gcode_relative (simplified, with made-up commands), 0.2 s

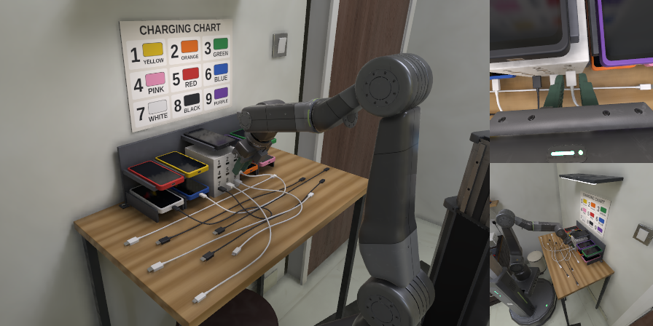R 226 -512 925, 24 -44 -87, -88 -47 0, 23. Camera 550 414 1384, -31 -86 -41, -94 34 2

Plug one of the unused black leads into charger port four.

G91 G1 X0.7 Y0.7 Z2.6 A-0.1 B-0.1 C0.4 S29.8
